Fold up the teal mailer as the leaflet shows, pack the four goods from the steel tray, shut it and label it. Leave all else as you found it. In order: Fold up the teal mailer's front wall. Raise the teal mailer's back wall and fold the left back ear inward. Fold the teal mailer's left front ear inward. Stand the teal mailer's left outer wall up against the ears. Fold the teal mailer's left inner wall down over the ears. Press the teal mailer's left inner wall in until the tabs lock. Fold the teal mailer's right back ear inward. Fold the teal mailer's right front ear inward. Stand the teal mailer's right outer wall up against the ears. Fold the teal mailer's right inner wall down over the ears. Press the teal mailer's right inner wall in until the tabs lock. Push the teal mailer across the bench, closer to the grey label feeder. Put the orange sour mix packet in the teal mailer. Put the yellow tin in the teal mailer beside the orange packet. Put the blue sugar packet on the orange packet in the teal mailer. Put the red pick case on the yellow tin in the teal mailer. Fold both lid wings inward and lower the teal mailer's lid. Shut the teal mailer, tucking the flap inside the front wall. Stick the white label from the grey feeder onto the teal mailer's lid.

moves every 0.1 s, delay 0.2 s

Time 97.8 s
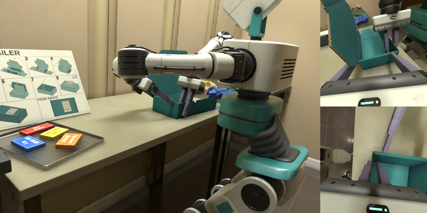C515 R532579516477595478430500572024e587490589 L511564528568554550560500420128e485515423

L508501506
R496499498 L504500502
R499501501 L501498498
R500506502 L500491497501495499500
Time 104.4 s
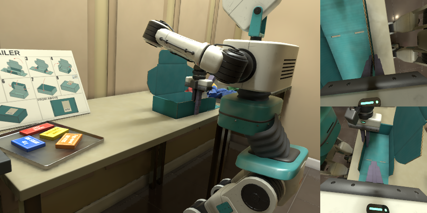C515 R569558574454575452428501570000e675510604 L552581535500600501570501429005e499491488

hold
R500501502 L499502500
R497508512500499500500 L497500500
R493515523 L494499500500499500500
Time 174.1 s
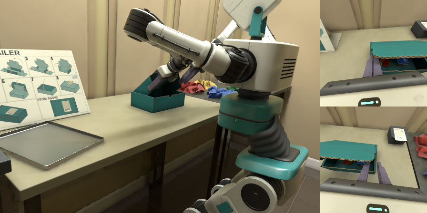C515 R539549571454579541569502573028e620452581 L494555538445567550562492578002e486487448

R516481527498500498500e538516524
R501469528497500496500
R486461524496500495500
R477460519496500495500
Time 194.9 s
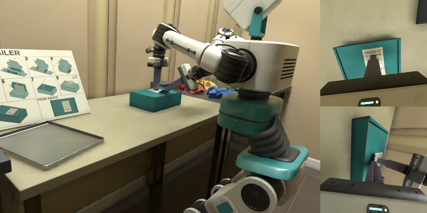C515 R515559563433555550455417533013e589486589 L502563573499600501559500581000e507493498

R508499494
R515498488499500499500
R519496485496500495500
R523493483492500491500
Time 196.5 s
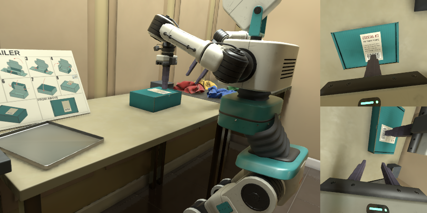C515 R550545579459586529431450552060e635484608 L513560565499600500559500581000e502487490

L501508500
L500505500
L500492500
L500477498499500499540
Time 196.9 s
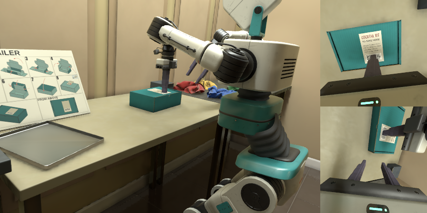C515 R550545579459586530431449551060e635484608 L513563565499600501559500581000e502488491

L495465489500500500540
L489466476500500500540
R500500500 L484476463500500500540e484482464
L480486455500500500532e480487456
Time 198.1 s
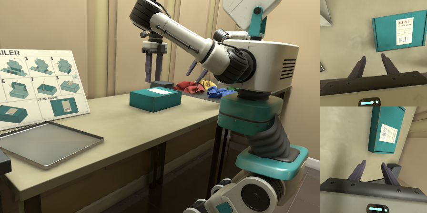C515 R550545579459586530431450551060e635484608 L497543526500600501559499581060e490478451

hold
hold
hold
hold
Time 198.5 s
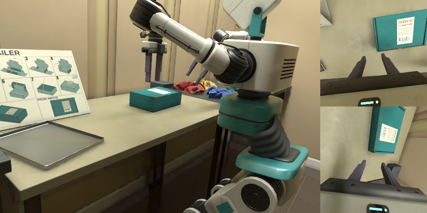C515 R550545579459586530431450551060e635484608 L497543526500600500559500581060e490478451

hold
hold
hold
hold
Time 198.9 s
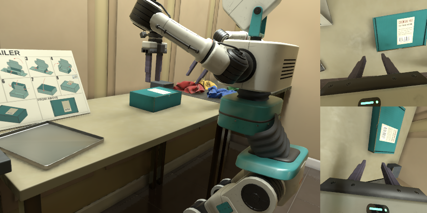C515 R550545579459586530431450551060e635484608 L497543526500600500559500581060e490478451

hold
hold
hold
hold
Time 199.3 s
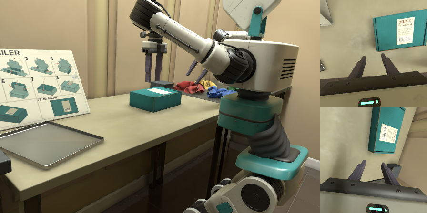C515 R550545579459586530431450551060e635484608 L498543526500600500559500581060e490478451

done
